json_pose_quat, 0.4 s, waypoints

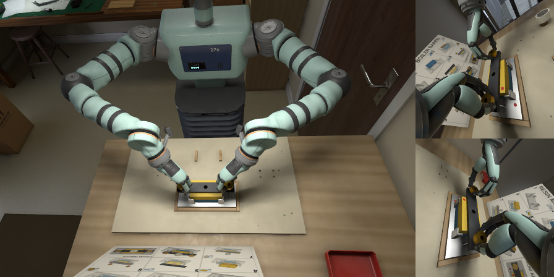R 570 -72 980, -1 -1 -100, 66 75 -1, 19, tips 10 24 104, 20 56 105, 5 55 104. L 566 72 981, -1 1 -100, -62 79 2, 18, tips 14 -26 104, 21 -54 105, 5 -58 104. Base. Camera 907 63 1683, -59 -7 -81, -2 100 -7
{"right": {"position": [0.570, -0.072, 0.980], "rotation": [0.001, -0.356, -0.935, 0.008], "gripper": 0.019, "thumb": [0.010, 0.024, 0.104], "index": [0.020, 0.056, 0.105], "middle": [0.005, 0.055, 0.104]}, "left": {"position": [0.566, 0.072, 0.981], "rotation": [0.003, 0.327, -0.945, -0.008], "gripper": 0.018, "thumb": [0.014, -0.026, 0.104], "index": [0.021, -0.054, 0.105], "middle": [0.005, -0.058, 0.104]}, "base": [0.000, 0.000, 0.000]}

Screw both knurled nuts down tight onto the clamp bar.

{"right": {"position": [0.570, -0.071, 0.981], "rotation": [0.001, -0.726, -0.688, 0.004], "gripper": 0.006, "thumb": [0.012, 0.030, 0.102], "index": [0.019, 0.053, 0.104], "middle": [0.005, 0.052, 0.104]}, "left": {"position": [0.568, 0.072, 0.982], "rotation": [0.004, -0.117, -0.993, -0.003], "gripper": 0.004, "thumb": [0.014, -0.032, 0.102], "index": [0.020, -0.051, 0.104], "middle": [0.005, -0.055, 0.103]}}
